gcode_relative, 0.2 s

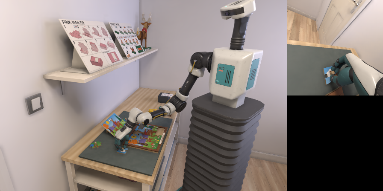R 461 -377 42, 0 0 -100, 99 -17 0, 12, tips 15 33 125, 23 59 126, 6 61 125, -10 40 66, -21 39 59. Base. Camera 971 403 742, -61 -71 -36, -76 65 1

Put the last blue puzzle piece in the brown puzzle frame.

G91 G1 X-0.4 Y-0.2 Z-2.9 A0.0 B0.0 C0.0 S1.0
M100 (thumb) 0.1 3.0 0.2
M100 (index) 0.0 -3.5 0.1
M100 (middle) 0.0 -3.1 0.2
